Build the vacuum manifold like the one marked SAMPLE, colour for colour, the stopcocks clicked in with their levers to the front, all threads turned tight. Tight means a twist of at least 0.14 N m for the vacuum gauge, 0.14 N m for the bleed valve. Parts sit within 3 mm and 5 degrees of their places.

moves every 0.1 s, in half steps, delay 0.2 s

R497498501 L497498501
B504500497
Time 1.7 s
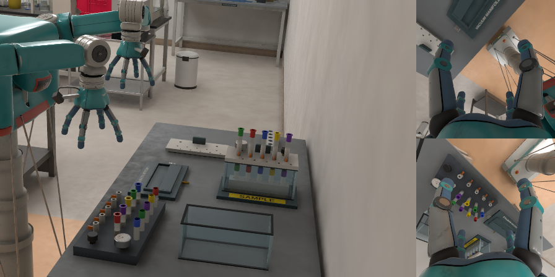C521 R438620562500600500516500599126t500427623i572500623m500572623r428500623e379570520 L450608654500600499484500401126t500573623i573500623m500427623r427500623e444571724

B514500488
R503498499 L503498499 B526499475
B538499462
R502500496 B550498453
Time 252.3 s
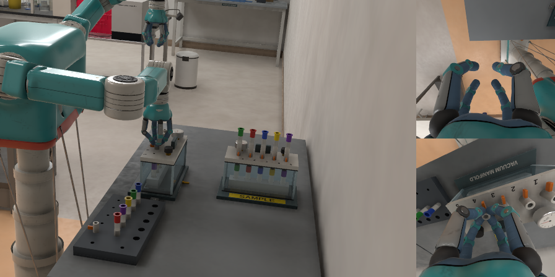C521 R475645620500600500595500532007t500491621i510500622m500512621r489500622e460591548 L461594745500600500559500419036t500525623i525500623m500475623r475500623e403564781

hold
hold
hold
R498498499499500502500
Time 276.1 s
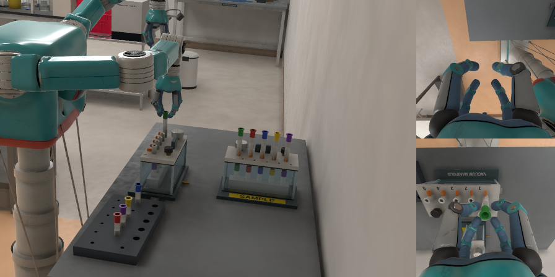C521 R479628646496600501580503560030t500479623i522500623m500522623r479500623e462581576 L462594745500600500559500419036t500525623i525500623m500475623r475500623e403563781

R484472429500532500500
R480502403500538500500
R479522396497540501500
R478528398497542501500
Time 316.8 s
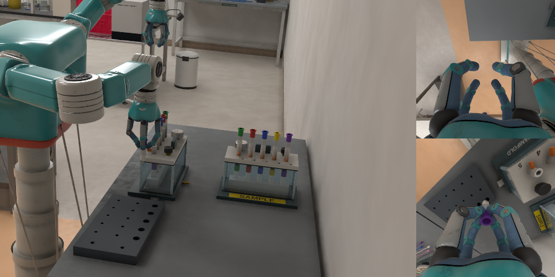C521 R469631585500600500600500510008t500490622i511500623m500512623r490500623e441582515 L462594745500600500559500419036t500525623i525500623m500475623r475500623e403563781

R517462589501440498500
R516490582500456500500
R510516560500472500500t500519488r529501478
R505526528
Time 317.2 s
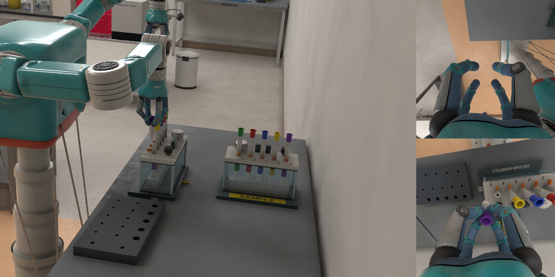C521 R473623604500600500585500553008t500490622i511500623m500512623r490500623e453579532 L462594745500600500559500419036t500525623i525500623m500475623r475500623e403563781

R501522507
R498510499
hold
hold
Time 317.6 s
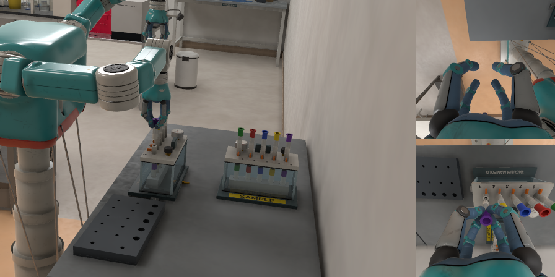C521 R474627610500600500580500560009t500490622i511500623m500511623r490500623e457582540 L462594745500600500559500419036t500525623i525500623m500475623r475500623e403563781

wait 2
Ri470501475r528501478
hold
R498502499502500501500
R498506499
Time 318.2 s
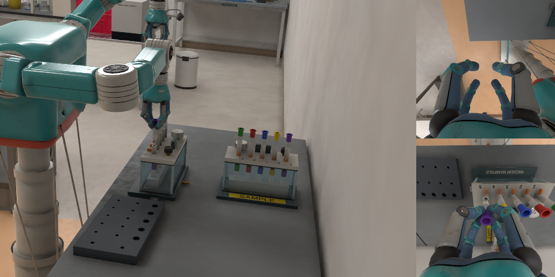C521 R474628610500600500580500560009t500490622i511500623m500511623r490500623e456582540 L462594745500600500559500419036t500525623i525500623m500475623r475500623e403563781

R498508499
R497510501
R497510501
R499508502
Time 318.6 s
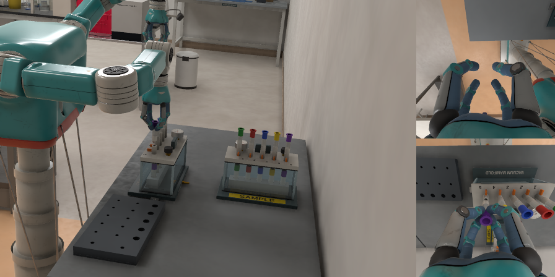C521 R474629610500600501580500560009t500490622i511500623m500511623r490500623e456583539 L462594745500600500559500419036t500525623i525500623m500475623r475500623e403563781

R500508500
R500510500
R500510500
R498516499
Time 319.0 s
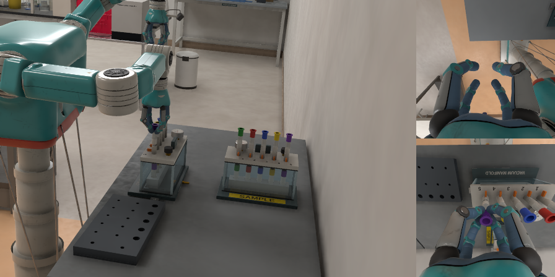C521 R474632610500600501580499560008t500490622i511500623m500511623r490500623e456585539 L462594745500600500559500419036t500525623i525500623m500475623r475500623e403563781

R498520499
R498520499
R498520499i470501477m500471479r528501479
R498524499
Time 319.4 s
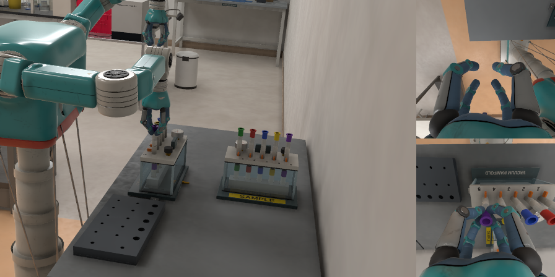C521 R474633610500600501580499560008t500490622i511500622m500511622r490500622e456585539 L462594745500600500559500419036t500525623i525500623m500475623r475500623e403563781

R498528499t500520486i471500478m500471478r529500478
R498532499
R500498500499500502500
hold
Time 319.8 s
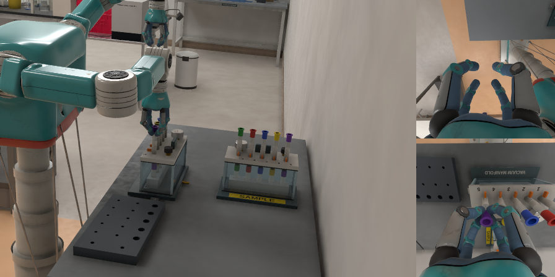C521 R474633611501600502580498560008t500490622i511500622m500511622r490500622e456586539 L462594745500600500559500419036t500525623i525500623m500475623r475500623e403563781

hold
hold
R498500499
hold
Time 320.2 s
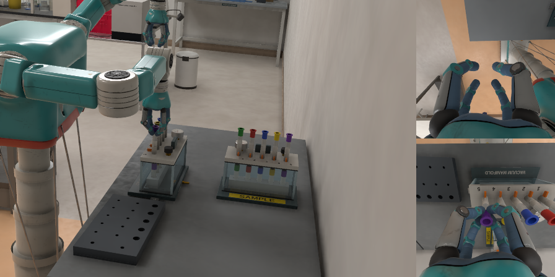C521 R474633611500600501580499560008t500490622i512500622m500511622r490500622e457586539 L462594745500600500559500419036t500525623i525500623m500475623r475500623e403563781

R498500499
R496496498
R498494499
hold
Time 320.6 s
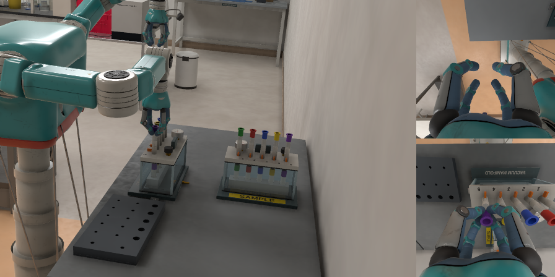C521 R474633610500600501580499560008t500490622i512500623m500511622r490500622e456586539 L462594745500600500559500419036t500525623i525500623m500475623r475500623e403563781

hold
Rt500518489i473500481m500473481r526500481
Rt500508496i486500493m500487493r513500493
Rt500499500i501500500m500500501r500500501
Rt500499500i501500500m500502500r499500500
Rt500498499i502500499m500503499r498500499
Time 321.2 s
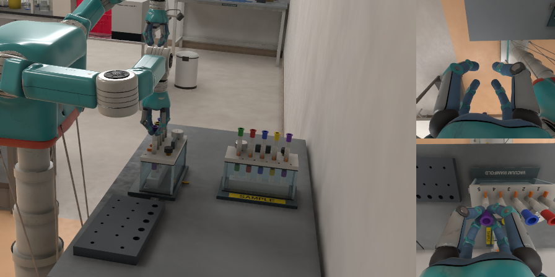C521 R474633610500600501580499560010t500489622i512500623m500512623r489500623e456585539 L462594745500600500559500419036t500525623i525500623m500475623r475500623e403563781

Rt500497499i503500499m500503499r497500499
Rt500492500i507500500m500507500r491500500
Ri507500500
hold
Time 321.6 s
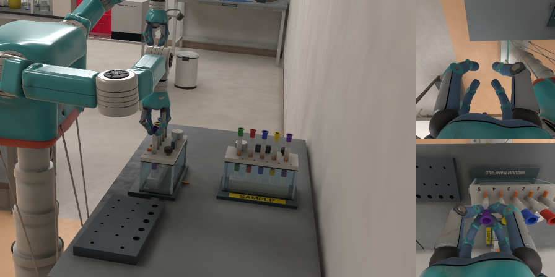C521 R474633610500600501580499560016t500486622i515500623m500515622r486500622e456585539 L462594745500600500559500419036t500525623i525500623m500475623r475500623e403563781

Rm500503500
hold
Rm500501500
hold
Rt500499500
hold
R498496499t500497500i502500500m500502500r498500500
R498482499t500489500i510500500m500511500r489500500
R498462499t500482500i519500500m500519500r481500500
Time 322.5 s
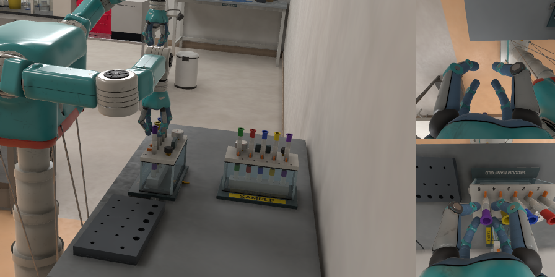C521 R474633610500600501580499560029t500478623i522500623m500521623r479500623e456585539 L462594745500600500559500419036t500525623i525500623m500475623r475500623e403563781

R496440494t500483500i518500500m500518500r482500500
R496424485
R489422462
R481428435
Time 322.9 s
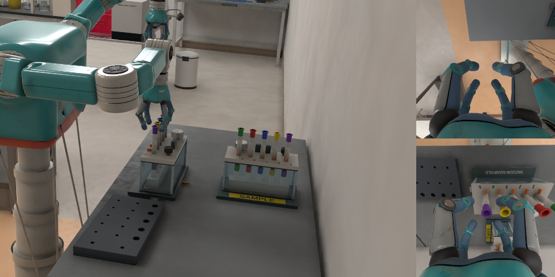C521 R474626610500600501580499560060t500463623i536500623m500536623r464500623e456581539 L462594745500600500559500419036t500525623i525500623m500475623r475500623e403563781

R477444415
R474460412
R478474427499500502500
R486484452
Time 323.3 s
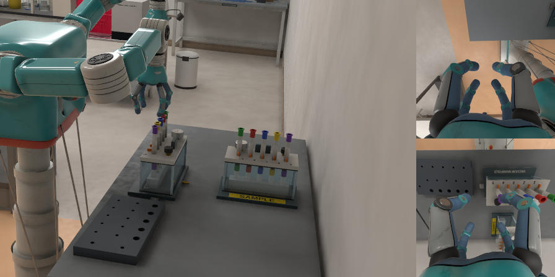C521 R471611597500600502580499560070t500458623i542500623m500541623r459500623e450574529 L462594745500600500559500419036t500525623i525500623m500475623r475500623e403563781

R494492475
hold
R498496499
R497498501
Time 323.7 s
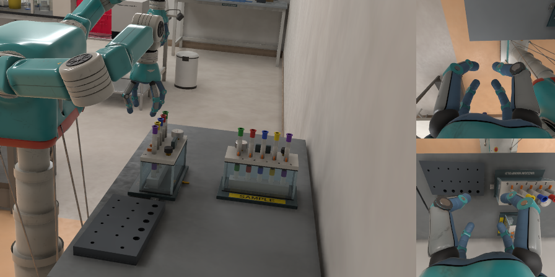C521 R468608586500600501580499560070t500458623i542500623m500541623r458500623e443573519 L462594745500600500559500419036t500525623i525500623m500475623r475500623e403563781

hold
hold
hold
hold
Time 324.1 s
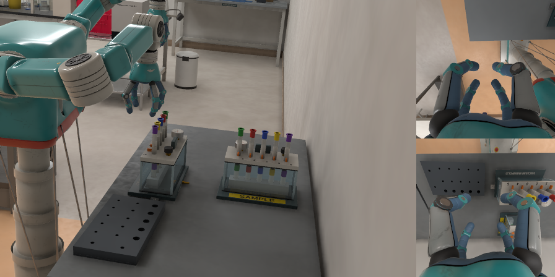C521 R467608586500600501580500560070t500458623i542500623m500541623r458500623e443573519 L462594745500600500559500419036t500525623i525500623m500475623r475500623e403563781

hold
hold
hold
hold
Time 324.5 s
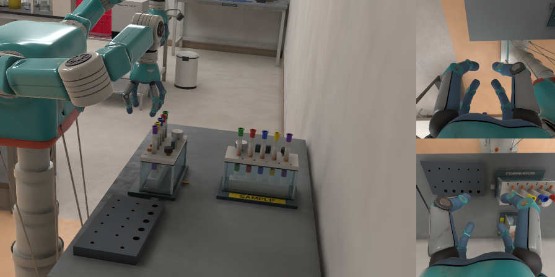C521 R467608586500600501580500560070t500458623i542500623m500541623r458500623e443573519 L462594745500600500559500419036t500525623i525500623m500475623r475500623e403563781

done
